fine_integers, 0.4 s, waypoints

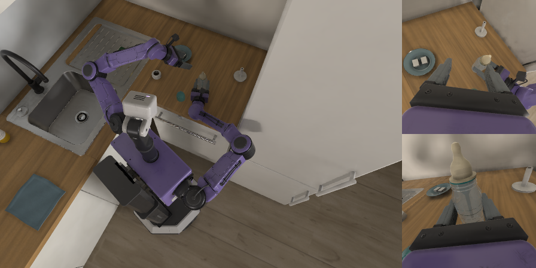R 547 185 972, 80 58 -14, 59 -81 0, 55. L 506 269 1120, 67 -26 -70, -35 -94 1, 77. Base. Camera -39 -360 2112, 29 27 -92, 70 -71 2
54713,18543,97163,-20031,-6524,-17387,5494,50607,26933,111953,27194,-4870,11402,7721,0,0,0

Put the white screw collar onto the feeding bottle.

54719,18549,97146,-20019,-6538,-17378,5000,45706,39311,102505,30273,1586,8760,7721,-19,-2,0
